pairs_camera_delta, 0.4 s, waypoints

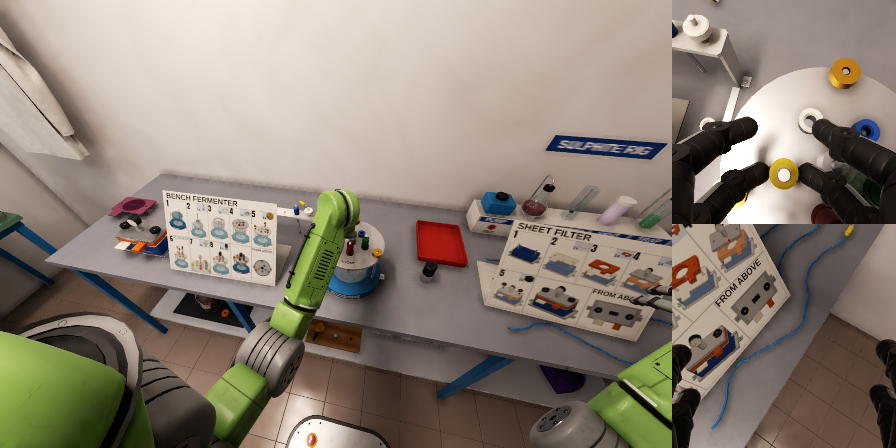R 680 199 441, 53 43 73, 39 65 -65, 126, tips 18 -74 147, 18 74 147, -18 74 147, -18 -74 147. L 7 20 735, 1 20 98, 100 2 -2, 38, tips 18 27 147, 18 -27 147, -18 -18 146, -18 18 146. Base. Camera 1572, 0 -71 -70

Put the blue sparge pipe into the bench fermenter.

R: position x=+0 y=+0 z=+0 rotation rx=+0.0 ry=+0.0 rz=+0.0 thumb thumb_x=+0 thumb_y=+0 thumb_z=+0 index index_x=+0 index_y=+0 index_z=+0 middle middle_x=+0 middle_y=+0 middle_z=+0 ring ring_x=+0 ring_y=+0 ring_z=+0 | L: position x=+0 y=-7 z=-6 grip=-1 thumb thumb_x=+0 thumb_y=-1 thumb_z=+0 index index_x=+0 index_y=+1 index_z=+0 middle middle_x=+0 middle_y=-8 middle_z=+0 ring ring_x=+0 ring_y=+7 ring_z=+0 | base forward=+0 left=+0 turn_left=+0.0
